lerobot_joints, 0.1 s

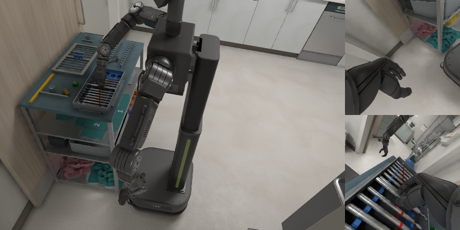R joints 79 49 -113 103 113 -31 -59, 423 -115 889, 0 6 -100, 0 100 6, 6, tips 12 30 104, 20 49 105, 6 49 105, -8 34 51, -18 34 46. L joints 20 56 -119 76 -48 -35 150, 141 380 596, -26 0 -97, -97 0 26, 30, tips 13 -18 105, 18 -61 105, 3 -60 105, -10 -61 102, -23 -62 92. Torso joints 803. Base. Camera -16 910 1807, 1 -70 -72, -98 -13 11
{"right_j1.pos": 78.6, "right_j2.pos": 49.2, "right_j3.pos": -113.5, "right_j4.pos": 103.2, "right_j5.pos": 113.2, "right_j6.pos": -31.1, "right_j7.pos": -59.3, "right_grip.pos": 8, "right_thumb_x.pos": 12.5, "right_thumb_y.pos": 29.7, "right_thumb_z.pos": 104.4, "right_index_x.pos": 20.0, "right_index_y.pos": 48.6, "right_index_z.pos": 105.2, "right_middle_x.pos": 5.8, "right_middle_y.pos": 48.7, "right_middle_z.pos": 105.4, "right_ring_x.pos": -8.0, "right_ring_y.pos": 34.5, "right_ring_z.pos": 51.2, "right_little_x.pos": -18.1, "right_little_y.pos": 33.8, "right_little_z.pos": 46.2, "left_j1.pos": 20.5, "left_j2.pos": 55.7, "left_j3.pos": -118.5, "left_j4.pos": 76.3, "left_j5.pos": -47.9, "left_j6.pos": -34.6, "left_j7.pos": 149.7, "left_grip.pos": 37, "left_thumb_x.pos": 12.6, "left_thumb_y.pos": -17.9, "left_thumb_z.pos": 104.6, "left_index_x.pos": 17.7, "left_index_y.pos": -60.8, "left_index_z.pos": 105.1, "left_middle_x.pos": 3.4, "left_middle_y.pos": -60.3, "left_middle_z.pos": 105.3, "left_ring_x.pos": -10.4, "left_ring_y.pos": -61.3, "left_ring_z.pos": 102.3, "left_little_x.pos": -23.2, "left_little_y.pos": -62.4, "left_little_z.pos": 91.9, "t1.pos": 803.5, "forward.pos": 0.0, "left.pos": 0.0, "turn_left.pos": 0.0}

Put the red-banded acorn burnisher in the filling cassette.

{"right_j1.pos": 78.3, "right_j2.pos": 49.1, "right_j3.pos": -113.4, "right_j4.pos": 102.9, "right_j5.pos": 113.3, "right_j6.pos": -31.0, "right_j7.pos": -59.6, "right_grip.pos": 0, "right_thumb_x.pos": 12.5, "right_thumb_y.pos": 36.2, "right_thumb_z.pos": 102.6, "right_index_x.pos": 19.4, "right_index_y.pos": 45.7, "right_index_z.pos": 104.3, "right_middle_x.pos": 5.5, "right_middle_y.pos": 45.7, "right_middle_z.pos": 103.8, "right_ring_x.pos": -8.0, "right_ring_y.pos": 34.5, "right_ring_z.pos": 51.1, "right_little_x.pos": -17.9, "right_little_y.pos": 33.9, "right_little_z.pos": 46.1, "left_j1.pos": 20.5, "left_j2.pos": 55.7, "left_j3.pos": -118.5, "left_j4.pos": 76.3, "left_j5.pos": -47.9, "left_j6.pos": -34.6, "left_j7.pos": 149.7, "left_grip.pos": 37, "left_thumb_x.pos": 12.6, "left_thumb_y.pos": -17.6, "left_thumb_z.pos": 104.1, "left_index_x.pos": 17.6, "left_index_y.pos": -60.1, "left_index_z.pos": 105.2, "left_middle_x.pos": 3.4, "left_middle_y.pos": -60.2, "left_middle_z.pos": 105.3, "left_ring_x.pos": -10.4, "left_ring_y.pos": -61.2, "left_ring_z.pos": 102.3, "left_little_x.pos": -23.2, "left_little_y.pos": -62.3, "left_little_z.pos": 91.9, "t1.pos": 803.5, "forward.pos": -0.2, "left.pos": 0.0, "turn_left.pos": 0.0}
